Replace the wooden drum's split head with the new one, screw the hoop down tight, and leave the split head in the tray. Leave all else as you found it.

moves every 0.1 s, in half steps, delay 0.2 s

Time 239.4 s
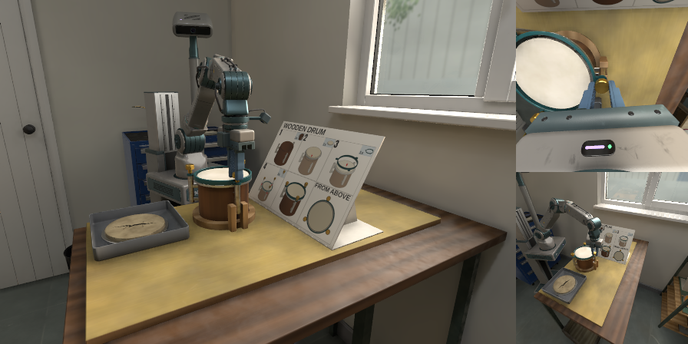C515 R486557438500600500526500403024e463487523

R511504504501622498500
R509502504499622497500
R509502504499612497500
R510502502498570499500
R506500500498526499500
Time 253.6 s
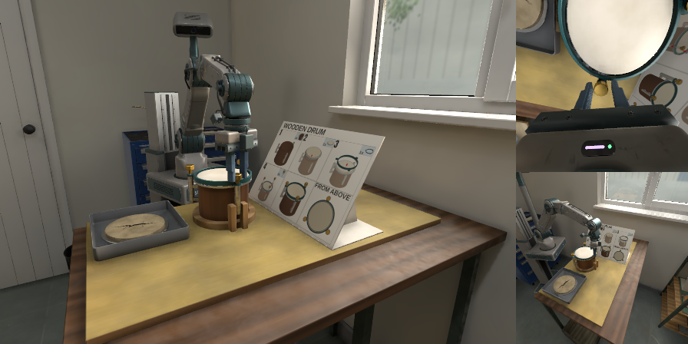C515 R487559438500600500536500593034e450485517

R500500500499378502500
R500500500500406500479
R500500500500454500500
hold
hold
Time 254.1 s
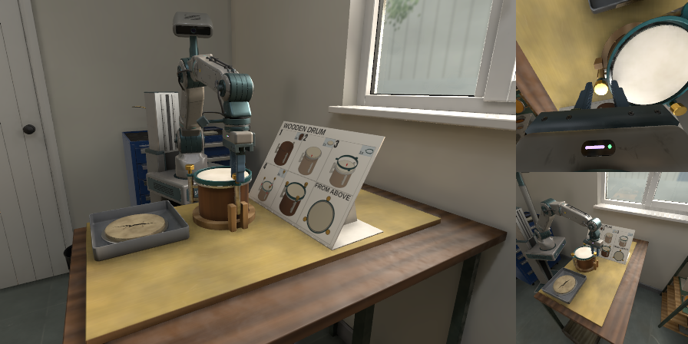C515 R487558438501600500453501588025e445486515

R499500502500528500500
R499500502500576500500
R499500502501610498500
R499500502501622498500
R499500502500624500500
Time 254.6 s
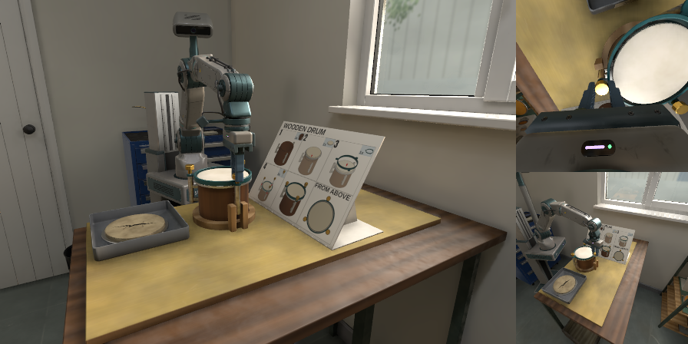C515 R487558438500600500484500599024e448486516

R499500504500624500500
R499500504500624500500
R499500504501624498500
R500500504501624498500
R500500504501624498500
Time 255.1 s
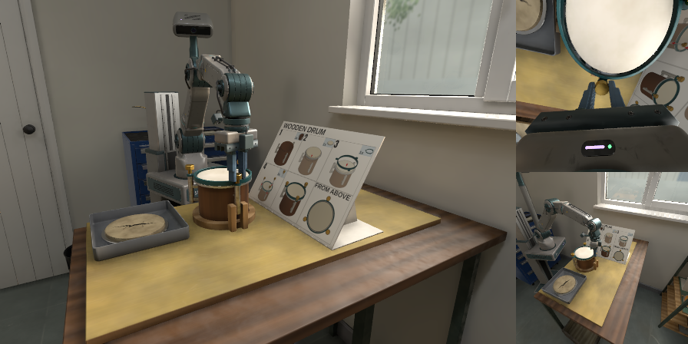C515 R487559438500600500582500557024e454485519

R500500504501624498500
R500500504501624498500
R500500504501624498500
R502500505501624496500
R502500505499624497500
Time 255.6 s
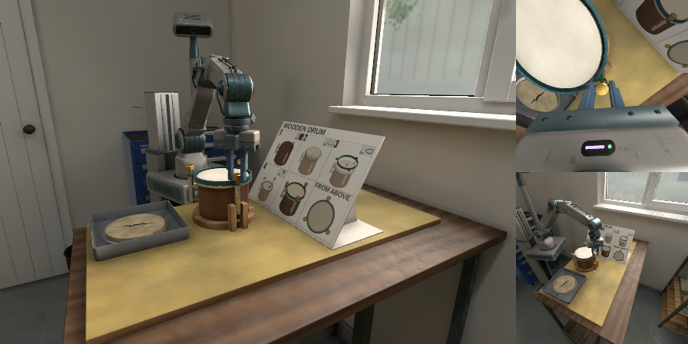C515 R487559438499600500587501451024e460487521

R503500503499624497500
R503500503499622497500
R503500503499622497500
R503500503498624499500
R503500503498624499500
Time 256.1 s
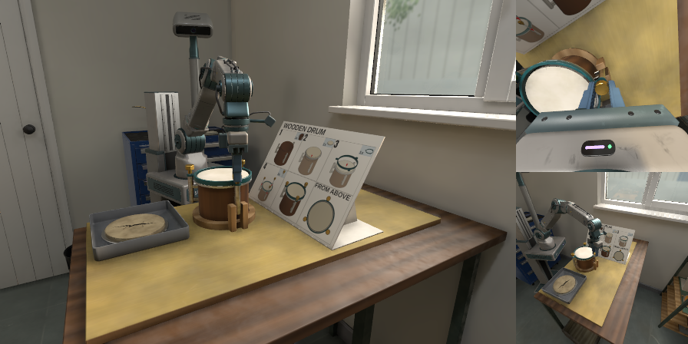C515 R487559438500600501483501401024e466488523

R503500503498598499500
R503500503500550500500
hold
hold
R500500500500500500500
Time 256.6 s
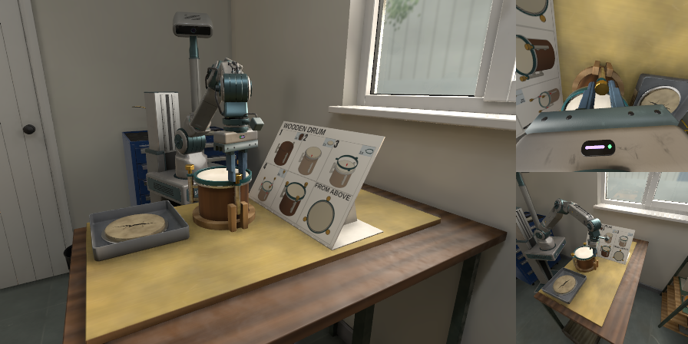C515 R487559438500600500426500433024e469490524

hold
hold
hold
R502500501500500500510
hold
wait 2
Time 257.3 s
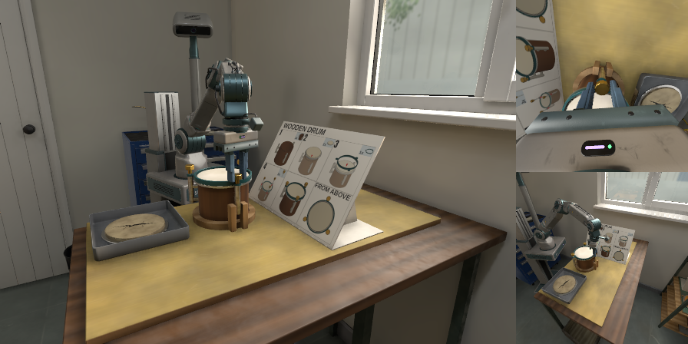C515 R487559438500600500426500433034e470490524

R498500499500498500500
R500500500500462500500
R502498501500414500500
R500498500499388502500
R500500500499380502500
R499500502500380500500
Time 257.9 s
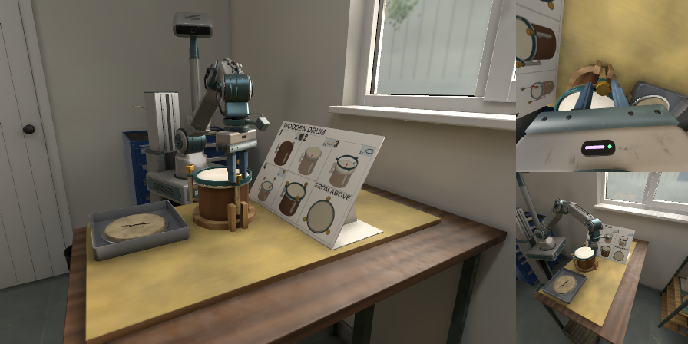C515 R487559438500600500459500409034e467489523

R499500502500380500500
R500500500500380500500
R501500498500380500500
R500498500500380500500
R499500502500378500500
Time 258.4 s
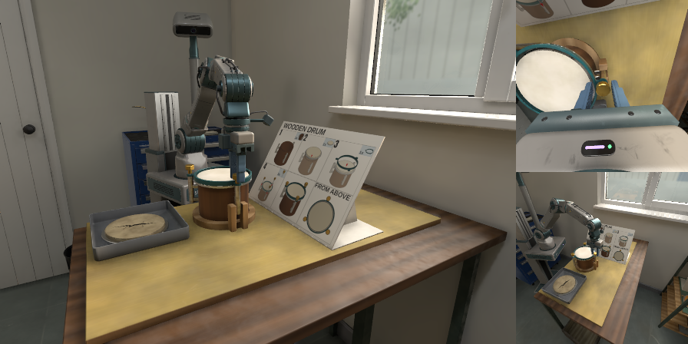C515 R487559438500600500572500431034e460486522

R500500500501378503500
R500500500501380503500
R500500500500380500500
R500500500500380500500
R498500499500380500500
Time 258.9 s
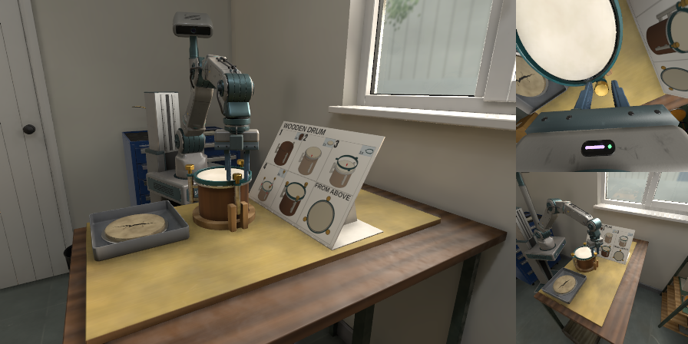C515 R487559438500600500594500535034e454485519

R500500500500380500500
R500500500499380502500
R500500500499380502500
R500500500499380502500
R498500499500382500479
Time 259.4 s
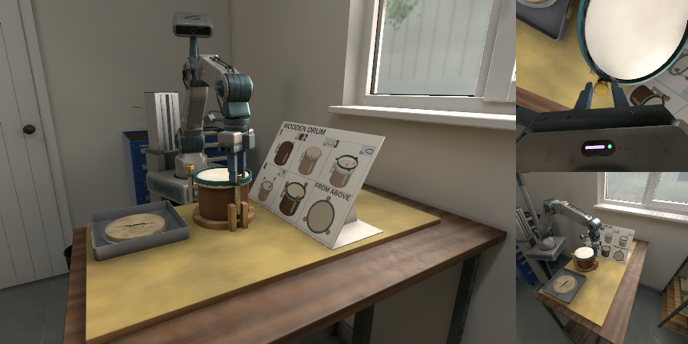C515 R487559438500600500521500598034e448485517

R500500500500420500500
R501502503502468501500
hold
R499500502500502500500
R499500502500540500500
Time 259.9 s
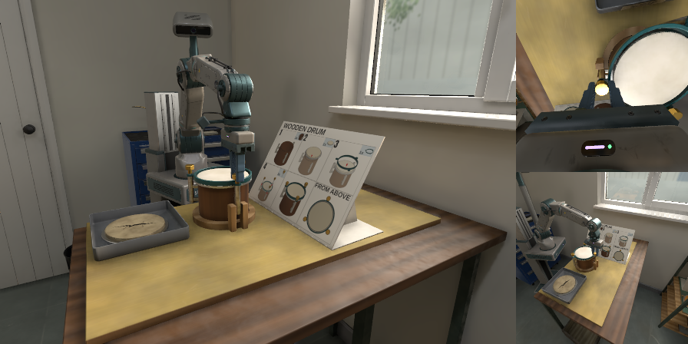C515 R487559438500600500453500588024e445486515

R499500502500588500500
R499500502500616500500
R499500502501622498500
R501500503501622498500
R501500503501622498500
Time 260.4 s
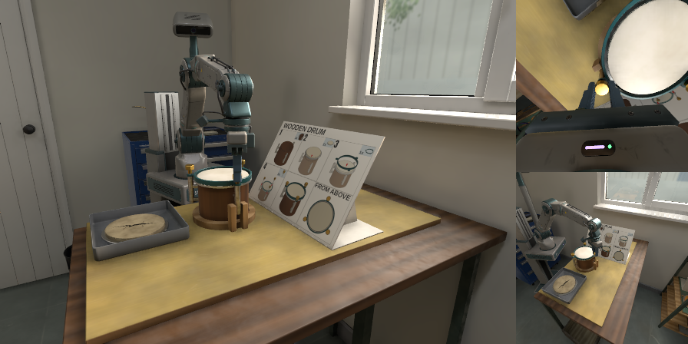C515 R487559438500600500515500599024e449485517

R501500503501624498500
R500500504501624498500
R500500504501624498500
R500500504503622499500
R500500504501622498500
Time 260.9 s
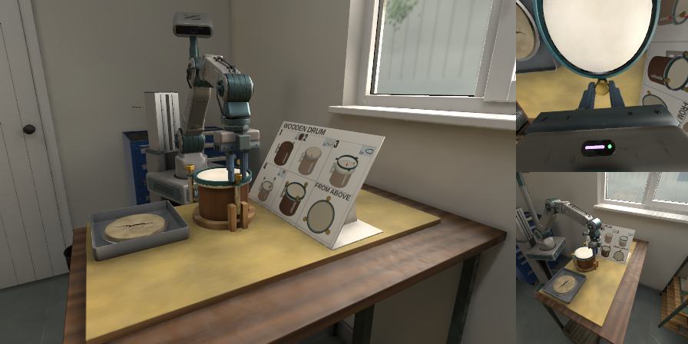C515 R487559438500600499595500530024e455485520

R500500504501624498500
R500500504501624496500
R503500503501622496500
R503500503499622497500
R503500503498622499500
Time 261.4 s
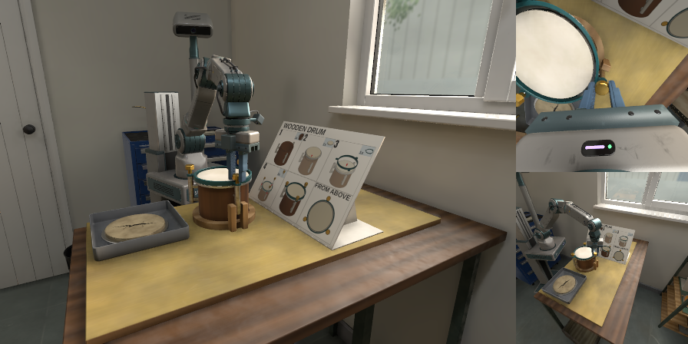C515 R487559438500600500569500427024e461487521

R503500503498624499500
R503500503499624497500
R503500503499622497500
R503500503500620500500
R503500503500584500500
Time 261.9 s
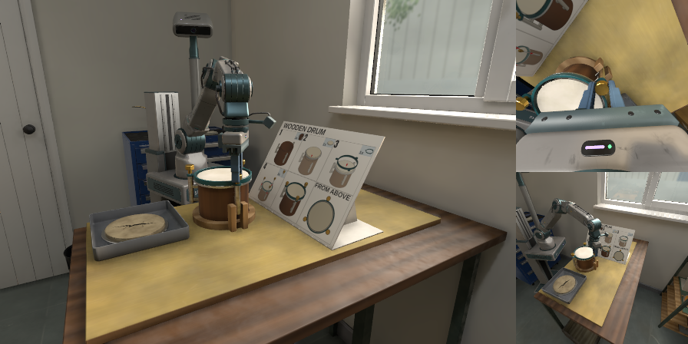C515 R487559438501600500465500406024e467489524

R503500503500536500500
hold
hold
R500500500500500500500
hold
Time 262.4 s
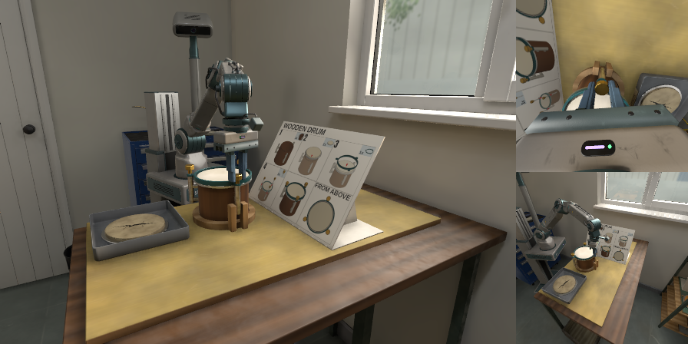C515 R487559438500600500426500433024e470490524

hold
hold
R502500501500500500510
hold
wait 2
R500500500500490500500
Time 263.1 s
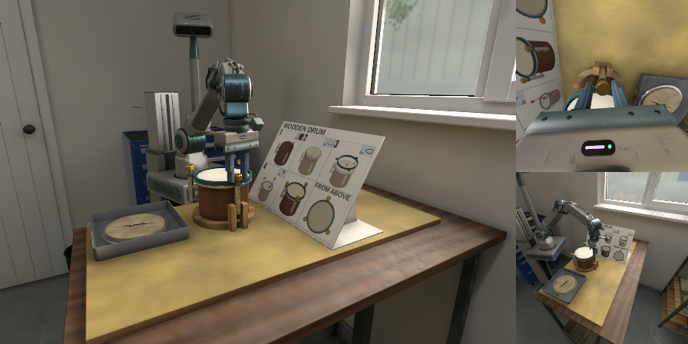C515 R487559438500600500426500433034e470490524

R499500502500448500500
R499500502500406500500
R500498500500386500500
R500500500499382502500
R500500500499382502500
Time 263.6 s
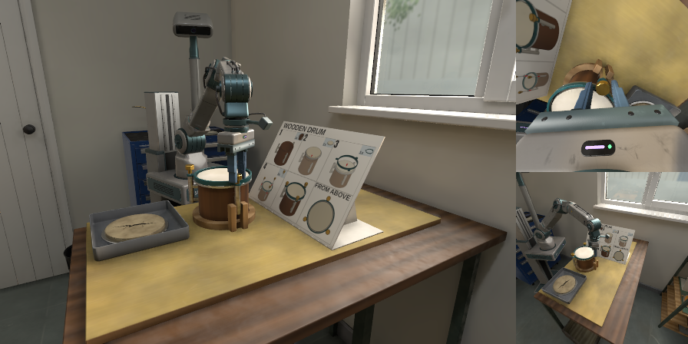C515 R487559438500600500485500401034e466488524

R500500500500384500500
R500500500502384501500
R500500500502394501479
R500498500500434500500
hold
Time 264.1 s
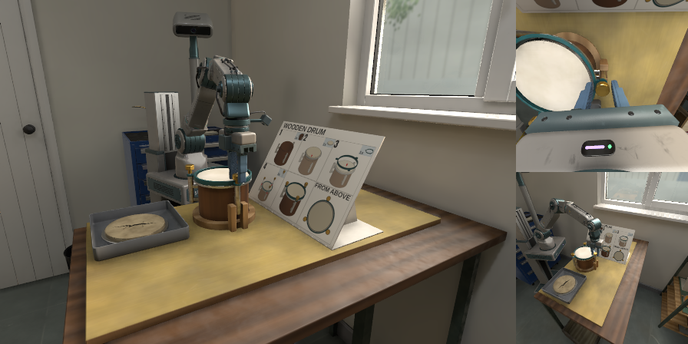C515 R487559438500600500576500435025e460487521

hold
R499498502500512500500
R499498502500554500500
R499498502500596500500
R499498502500614500500
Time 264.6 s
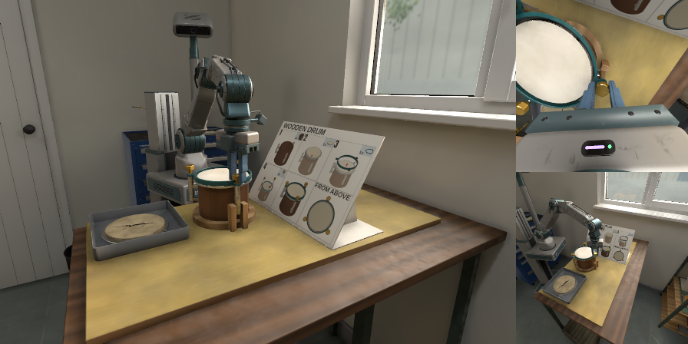C515 R487559438500600500568500426024e461487522

R501500503500618500500
R501500503501620498500
R501500503501620498500
R500500504500622500500
R500500504500612500500
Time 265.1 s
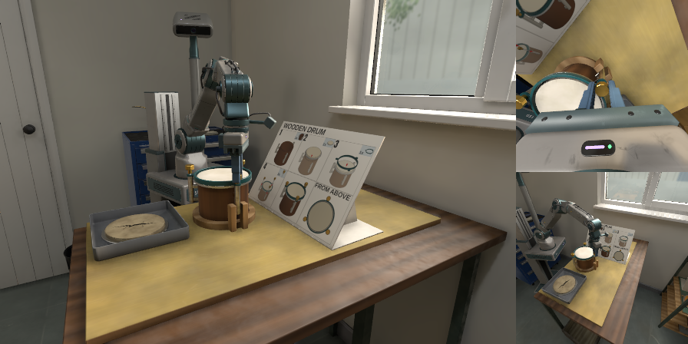C515 R487559438501600500459500409025e466489523

R500500504500568500500
R500500504502526501500
R502500505
hold
R502500505501504498512
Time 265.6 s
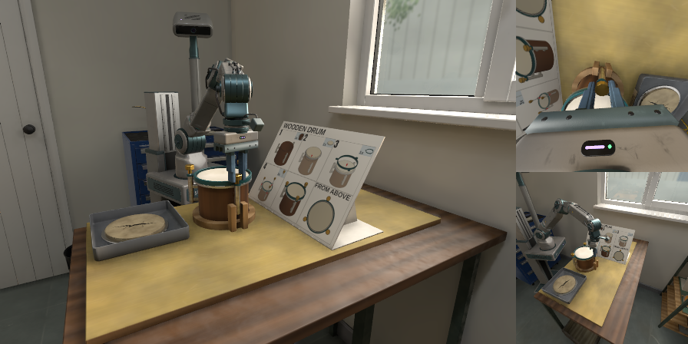C515 R487559438500600500426500432024e470490524

hold
hold
hold
R501496498500496500500
R500478500500484500500
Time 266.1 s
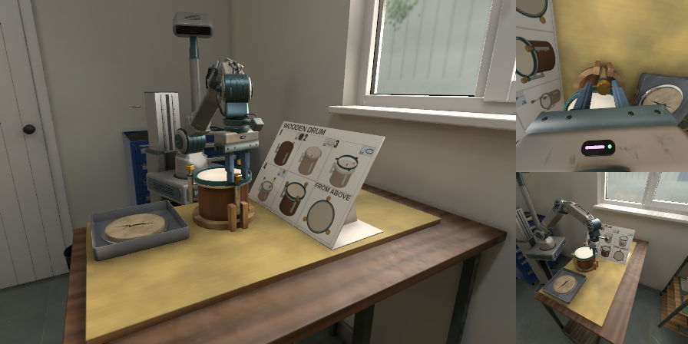C515 R487559438500600500426500433036e470490525

R499462502500466500500
R495456502500438500500
R490458503500414500500
R486462507500402500500
R480464511499398502500
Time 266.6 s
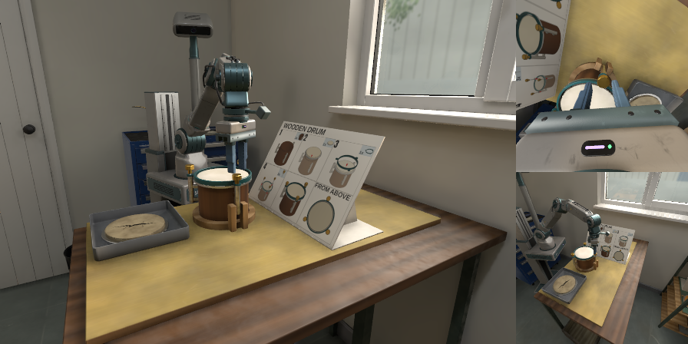C515 R486549439501600500470500405036e465487525

R474468516499394502500
R472472517500394500500
R468476520502394501500
R468480520502394501500
R466484521500394500500
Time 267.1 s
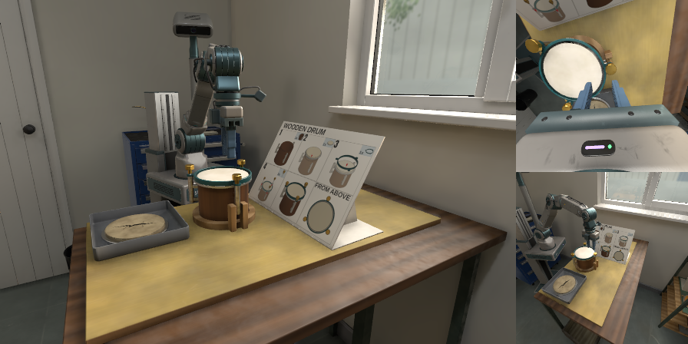C515 R480542443500600500554500416036e456479528

R464486520500396500500
R463488522499396502500
R465490523499394502500
R465494523501394503500
R463498522502394501500
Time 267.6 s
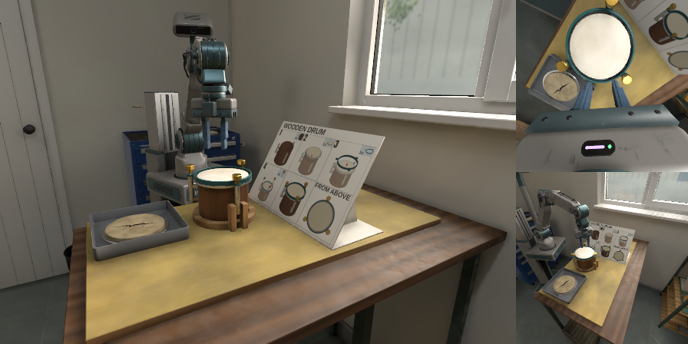C515 R469538449500600499600500508036e446473534

R463502522502394501500
R462504524500394500500
R464508524500394500500
R465512523499394502500
R468516520499396502500
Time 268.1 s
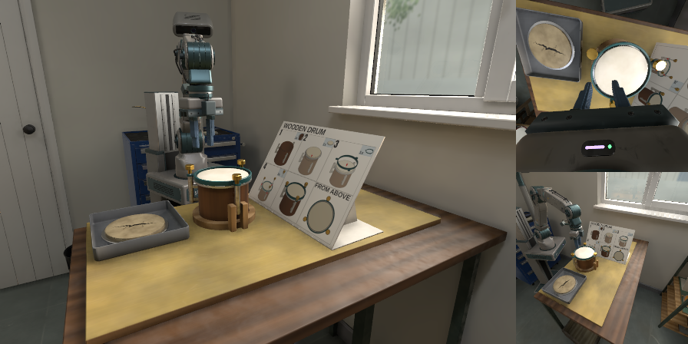C515 R460540455500600500549500587036e438468539

R468520520499396502500
R472528517500394500500
R477534514502398501500
R485536511502418501500
R491536507500442500500
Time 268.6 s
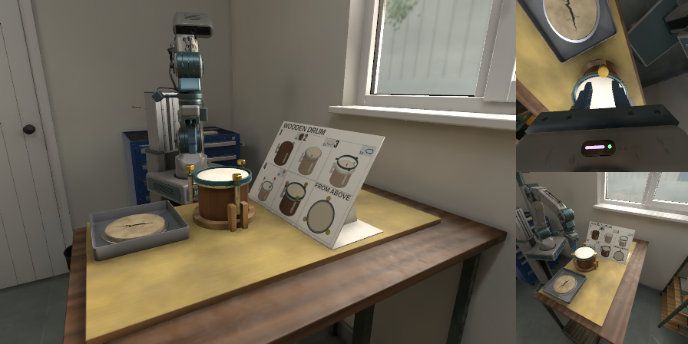C515 R453546460500600500465500594036e432466543

R495528502500468500500
R497518501500486500500
hold
R502502501
hold
